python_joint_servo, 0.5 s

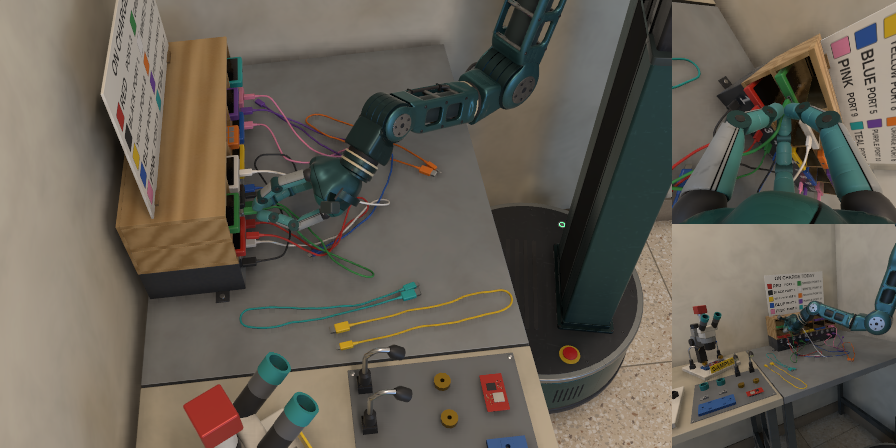R joints -44 10 101 12 -56 62, 520 354 153, 92 25 -29, 37 -77 52, 2, tips 0 -9 153, 8 5 153, -8 5 152. Torso joints 654. Base. Camera 245 1081 1058, 13 -61 -78, -99 -14 -6
arm.servo_j([-0.763, 0.174, 1.755, 0.209, -0.970, 1.083])
arm.gripper.move(0.002)
arm.move_thumb(0.000, -0.009, 0.153)
arm.move_index(0.008, 0.005, 0.153)
arm.move_middle(-0.008, 0.005, 0.152)
torso.move(0.654)
base.move(0.000, 0.000, 0.000)

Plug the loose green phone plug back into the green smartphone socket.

arm.servo_j([-0.760, 0.183, 1.749, 0.212, -0.973, 1.080])
arm.gripper.move(0.000)
arm.move_thumb(0.000, -0.007, 0.151)
arm.move_index(0.007, 0.004, 0.152)
arm.move_middle(-0.003, 0.002, 0.150)
